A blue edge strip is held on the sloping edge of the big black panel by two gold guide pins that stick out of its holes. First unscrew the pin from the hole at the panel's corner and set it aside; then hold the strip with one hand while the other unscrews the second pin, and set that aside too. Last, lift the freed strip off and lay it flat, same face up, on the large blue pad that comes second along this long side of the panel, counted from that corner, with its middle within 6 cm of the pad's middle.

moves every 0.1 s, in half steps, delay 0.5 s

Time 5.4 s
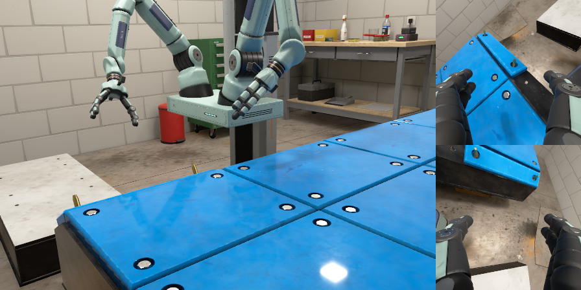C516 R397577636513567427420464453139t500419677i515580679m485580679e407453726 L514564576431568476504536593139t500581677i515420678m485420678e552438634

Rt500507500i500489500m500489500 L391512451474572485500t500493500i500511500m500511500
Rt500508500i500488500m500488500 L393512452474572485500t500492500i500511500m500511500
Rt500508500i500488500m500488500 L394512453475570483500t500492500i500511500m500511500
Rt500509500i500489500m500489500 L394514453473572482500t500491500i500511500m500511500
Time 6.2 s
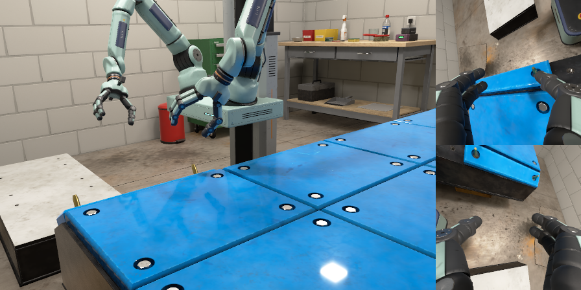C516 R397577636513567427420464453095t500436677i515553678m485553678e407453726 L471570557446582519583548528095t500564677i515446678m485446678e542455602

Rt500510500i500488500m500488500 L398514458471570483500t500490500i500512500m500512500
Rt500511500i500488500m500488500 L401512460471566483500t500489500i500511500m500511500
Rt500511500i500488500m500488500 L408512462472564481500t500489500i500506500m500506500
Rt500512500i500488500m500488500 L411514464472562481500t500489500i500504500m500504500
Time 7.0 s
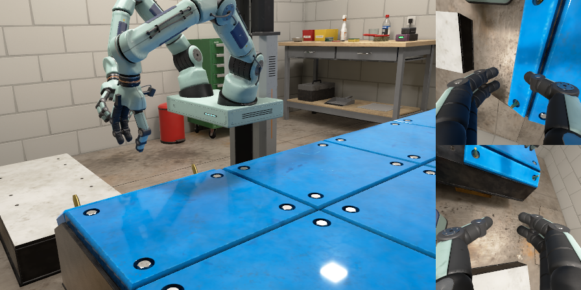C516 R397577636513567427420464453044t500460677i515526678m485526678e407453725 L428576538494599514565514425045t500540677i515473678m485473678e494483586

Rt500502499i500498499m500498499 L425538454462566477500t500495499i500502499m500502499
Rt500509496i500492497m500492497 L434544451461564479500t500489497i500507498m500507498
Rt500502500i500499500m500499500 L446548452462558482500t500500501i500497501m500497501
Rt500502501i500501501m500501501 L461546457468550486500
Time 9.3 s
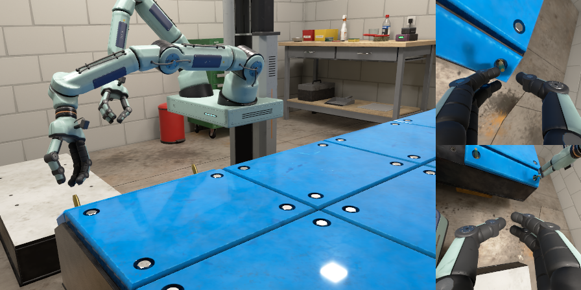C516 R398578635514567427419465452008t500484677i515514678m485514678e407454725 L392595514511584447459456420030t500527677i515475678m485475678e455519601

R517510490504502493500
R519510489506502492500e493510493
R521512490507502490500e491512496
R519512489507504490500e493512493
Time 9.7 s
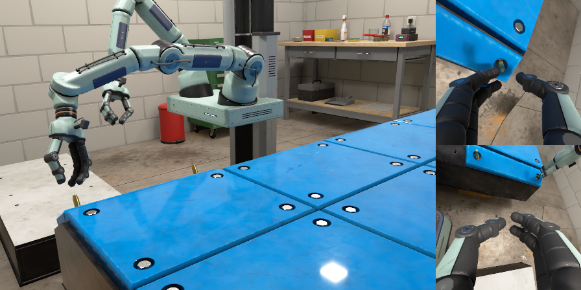C516 R400580634516569429417470452008t500484677i515514678m485514678e406455724 L392595514511584447459456420030t500527677i515475678m485475678e455518601

R522512486507504490500e493510488
R524512485507504490500e493510488
R526514486507504490500e493512488
R524514485508506488500e493512488
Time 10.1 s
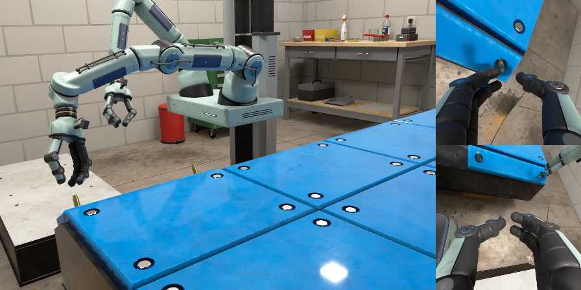C516 R404582632519570431415477453008t500484677i515514678m485514678e405457722 L392595514511584447459456420030t500527677i515475678m485475678e455519601

R524512482508506488500e493512488
R527512482508506488500e493514486
R529512481508508488500e493514486
R528510480508508488500e492514487
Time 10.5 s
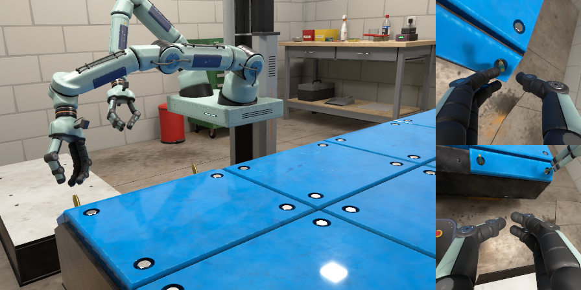C516 R409585629522572435412485454008t500484677i515514678m485514678e404459719 L392595514511584447459456420030t500527677i515475678m485475678e455519601

R529510478508508488500e492516487
R527510477508510488500e493516486
R528510476508510488500e490518486
R529508474508512488500e490518486
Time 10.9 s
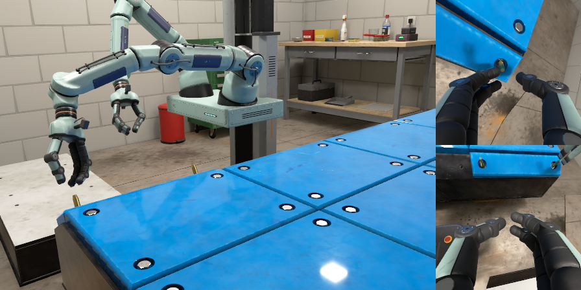C516 R415588625525574438409496458008t500484677i515514678m485514678e402462716 L392595514511584447459456420030t500527677i515475678m485475678e455518601

R529506474507512490500e492518487
R531504472505514489500e492520487
R529504471506514487500e490520486
R527502470506516487500e490522486
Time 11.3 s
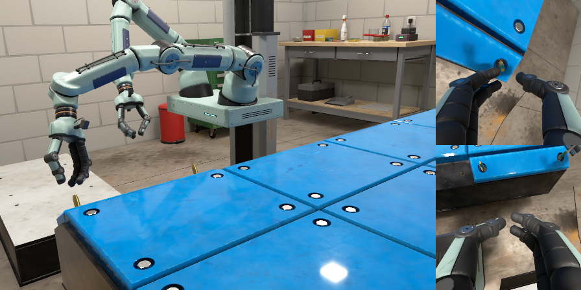C516 R421590621528576441407506465008t500484677i515514678m485514678e401466713 L392595514511584447459456420030t500527677i515475678m485475678e455518601

R528500468504516486500e487522487
R527500470506518484500e486524488
R526500469506520484500e485526490
R526498469504522483500
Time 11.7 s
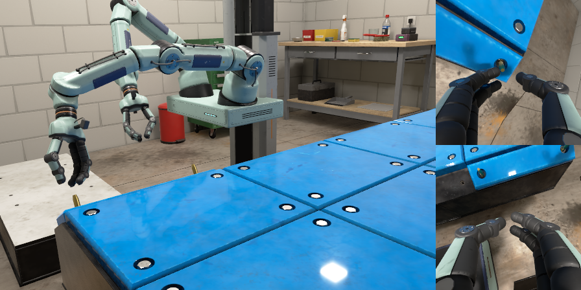C516 R427592615528576442405516474008t500484677i515514678m485514678e399470710 L392595514511584447459456420030t500527677i515475678m485475678e455519601

R527498470504522483500
R523496472505522482500
R523498472505524482500e487528491
R522498474503526481500e480532494
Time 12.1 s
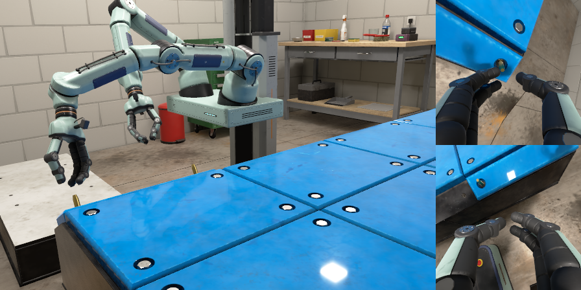C516 R433592608529576442405527487008t500484677i515514678m485514678e397474706 L392595514511584447459456420030t500527677i515475678m485475678e455519601

R518498476505526479500e480534494
R520496477506528477500e482532495
R518500481507530476500e482534495
R517500482505528475500e483534496
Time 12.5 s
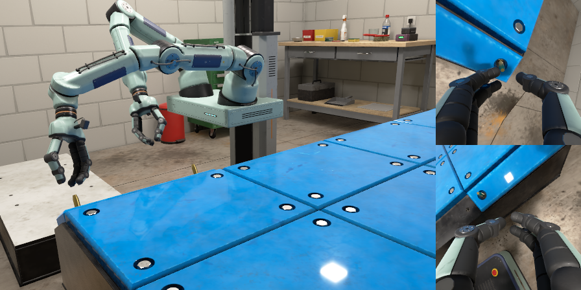C516 R439592602529575440408539504008t500484677i515514678m485514678e395479704 L392595514511584447459456420030t500527677i515475678m485475678e455519601

R516502484506528473500e482536498
R513502487508530474500e482536498
R513500487506530473500e482534498
R512500489506530473500e481538499
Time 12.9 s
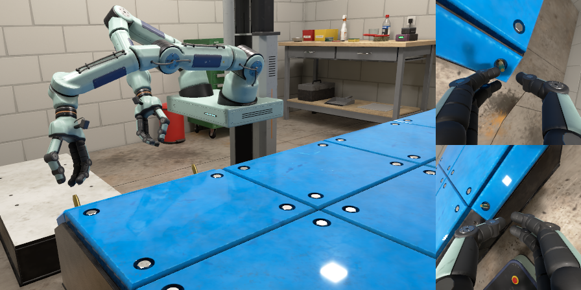C516 R443591597528573438418552524008t500484677i515514678m485514678e392486702 L392595514511584447459456420030t500527677i515475678m485475678e455518601

R509502489507530471500e483536500
R509502489507532471500e486534500
R509498489506530473500
R508498491507530471500
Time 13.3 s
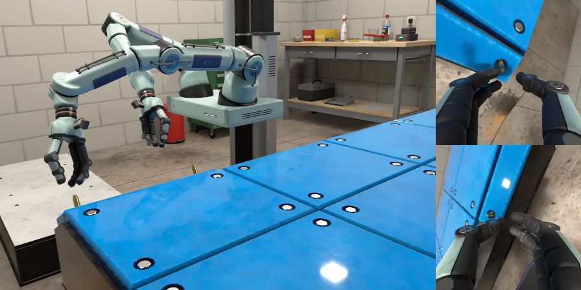C516 R447591594528571435438565544008t500484677i515514678m485514678e389493701 L392595514511584447459456420030t500527677i515475678m485475678e455518601

R506498492507530471500e486534503
R506496492506530473500e490528501
R504494491506528473500e489530502
R501496491505528472500e488532504
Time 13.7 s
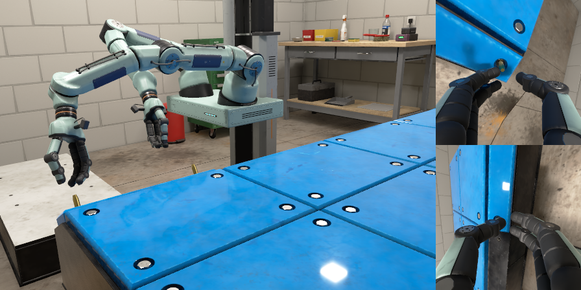C516 R449592591528569433464572559008t500484677i515514678m485514678e386500701 L392595514511584447459456420030t500527677i515475678m485475678e455519601

R501494491505528472500e488536504
R501492491505528475500e487536505
R498492492505526475500e489530505
R498492492503526473500e492526504
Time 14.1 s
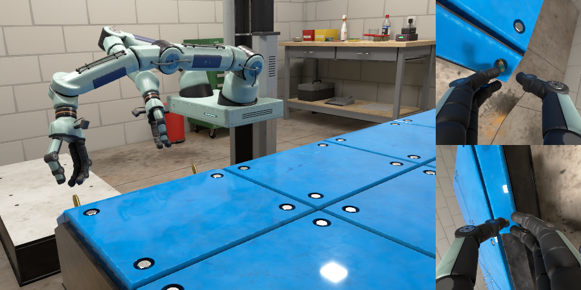C516 R450591589527567430494573568008t500484677i515514678m485514678e383507702 L392595514511584447459456420030t500527677i515475678m485475678e455518601

R496492492503526473500
R496492492502524475500
R494490491503522478500
R494490491503522478500e496520502
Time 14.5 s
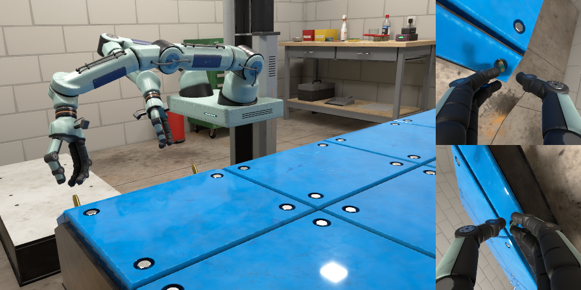C516 R450589587525564428523569569008t500484677i515514678m485514678e381513702 L392595514511584447459456420030t500527677i515475678m485475678e455518601

R493490493501522477500e494522506
R494492494501522477500
R493492496503520478500
R492490494503518481500
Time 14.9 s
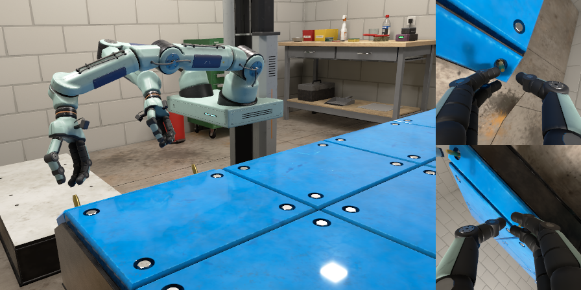C516 R449588585524562425548560564008t500484677i515514678m485514678e379519703 L392595514511584447459456420030t500527677i515475678m485475678e455519601

R492492494502518482500
R493492496500516483500
R493492496500516483500e498514503
R492492494501514484500e499510502
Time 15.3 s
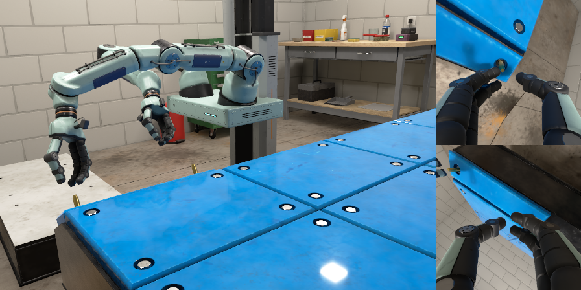C516 R448586584522559423567548556008t500484677i515514678m485514678e378524705 L392595514511584447459456420030t500527677i515475678m485475678e455519601

R493492496502512487500e499512502
R492494497501512488500e499514502
R494496498501510488500
R494494498499510490500
